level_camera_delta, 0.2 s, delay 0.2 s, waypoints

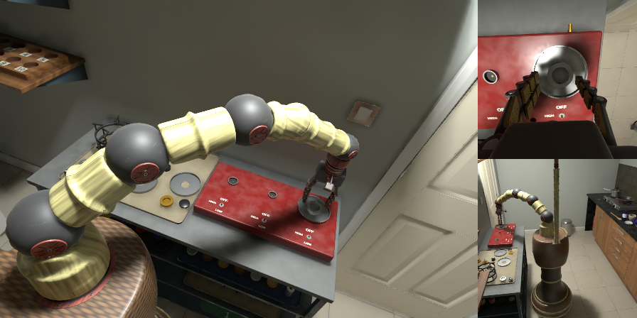R 411 781 655, 3 100 4, 95 -1 -32, 71. Base. Camera 912, 10 68 73, 99 -14 0

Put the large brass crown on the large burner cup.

R500501500 B500499500
